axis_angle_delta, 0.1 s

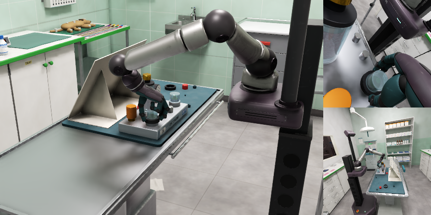R 400 262 84, 0 0 -100, -82 -57 0, 48, tips 9 15 124, 25 78 125, 6 77 125, -10 43 56, -22 41 51. Base. Camera -76 1448 635, 32 -87 -37, -94 -35 0

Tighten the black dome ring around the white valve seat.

position: 0.2 -0.2 -0.1; rotation: -0.01 0.01 -1.00 8.5; gripper: 3.3; thumb: 1.2 1.5 -0.2; index: -0.2 -0.6 -0.1; middle: 0.0 -0.6 -0.1; ring: 0.0 0.0 0.0; little: 0.1 0.0 0.1
base: 0.0 0.0 0.0
